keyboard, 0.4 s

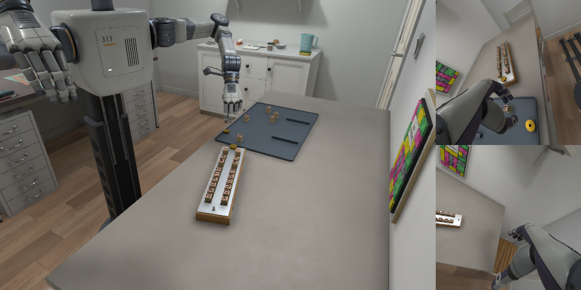R -311 172 512, 0 100 0, 73 0 -69, 96, tips 15 -12 123, 21 106 124, 4 106 125, -13 107 122, -28 104 102. L 45 474 1047, 0 100 1, -3 -1 100, 34, tips 15 -23 124, 24 -72 126, 7 -72 125, -10 -40 66, -22 -39 59. Base. Camera 1434, 0 50 86, 100 -1 0

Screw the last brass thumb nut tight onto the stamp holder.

L> a4 f33 w30 e13
